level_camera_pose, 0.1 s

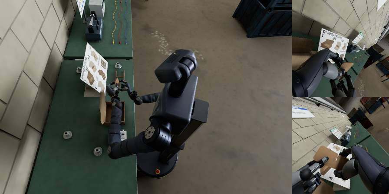R -163 1090 773, -99 4 15, 14 -11 98, 41, tips 15 18 125, 24 73 125, 6 75 126, -10 41 64, -22 39 58. L -172 1033 747, 31 26 91, 95 2 -32, 13, tips 15 -33 124, 24 -61 125, 6 -61 125, -10 -41 66, -21 -39 59. Base. Camera 1284, 6 85 52, 100 -7 0
R459772443401504515514489598041t500500500i500500500m500500500r500500500l500500500 L457758437531526591595502468013t500500500i500500500m500500500r500500500l500500500 B500500500

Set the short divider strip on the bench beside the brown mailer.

R459772443401504515514489598040t501501500i500498500 L457758437531526591595502468007t500496500i500505500m500504500l500499500
